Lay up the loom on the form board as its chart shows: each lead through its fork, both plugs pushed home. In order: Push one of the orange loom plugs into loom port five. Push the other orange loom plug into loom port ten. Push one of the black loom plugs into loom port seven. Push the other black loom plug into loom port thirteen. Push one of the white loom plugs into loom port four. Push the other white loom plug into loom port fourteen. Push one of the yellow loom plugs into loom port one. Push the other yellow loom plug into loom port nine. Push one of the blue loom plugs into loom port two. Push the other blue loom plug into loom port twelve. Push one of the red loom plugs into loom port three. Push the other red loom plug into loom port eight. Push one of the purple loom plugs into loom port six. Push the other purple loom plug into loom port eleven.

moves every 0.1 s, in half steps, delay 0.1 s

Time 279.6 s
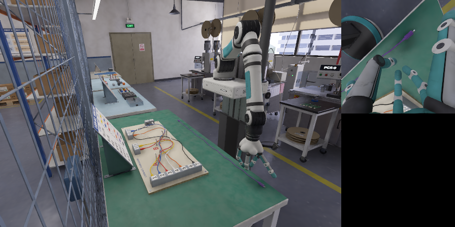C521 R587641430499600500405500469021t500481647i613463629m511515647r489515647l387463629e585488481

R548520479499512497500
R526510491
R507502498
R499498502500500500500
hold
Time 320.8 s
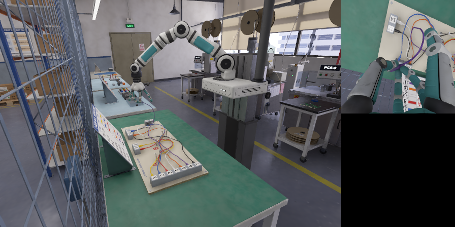C521 R432600579500600500484500401008t500488645i590471645m507510645r493510645l411471645e515477568

R506560473500464500500
R503560471500464500500
R499558468500462500500
R498556466500462500500
R497554468500464500500
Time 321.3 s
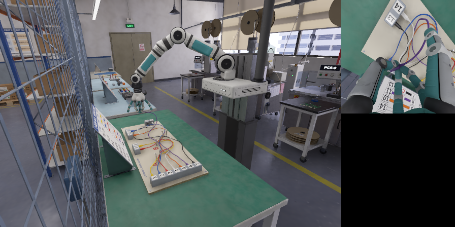C521 R432617571500600500519500402008t500488645i590471645m507510645r493510645l411471645e509485565

R497556468500464500500
R494558465499464502500
R491562462499466502500
R480564458499474502500
R474566463500484500500
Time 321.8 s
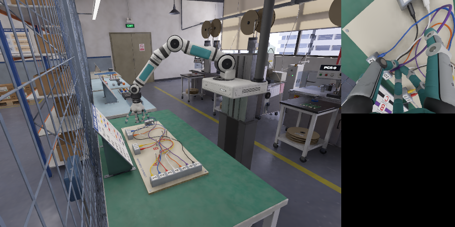C521 R429633561500600500550500414008t500488645i590471645m507510645r493510645l411471645e503497560

R477562472
R486554485499502502500m494491494l500500499
R494546494
R499536497499504502500
R502518501
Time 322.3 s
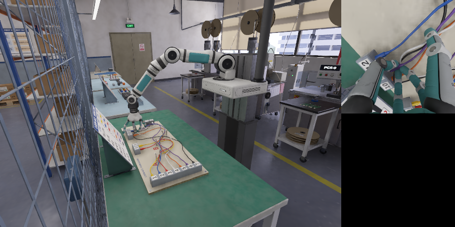C521 R425649555500600500553500415008t500488645i590471645m507510645r493510645l411471645e498514557

hold
R502498501
hold
R501498498500502500500t500517489i501500499m491488491r509487490l499499500
R497498497500504500500t500525482m487482485r513481484
R492498493500506500500t500525481i500500499
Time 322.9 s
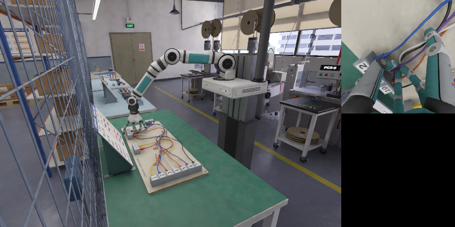C521 R424651555500600500552500414008t500488645i590471645m507510645r493510645l410471645e497516557

R488498492t500524482i499500500l501500501
R482496492t500519487i498500501m490486489r510485489l502501501
R472496489t500517488i499500501m491487490r509486490
R467494485t500520486m489485488r510484488
R473494485t500523483m486483485r510481486
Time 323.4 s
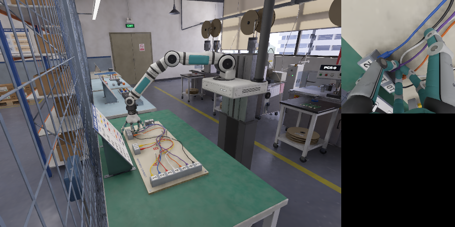C521 R421651554501600501549500413007t500489645i589471645m509510645r496510645l411471645e497521556

R488496492t500524481m484482484r509480485
R499496496
R506498500
R506498500
hold
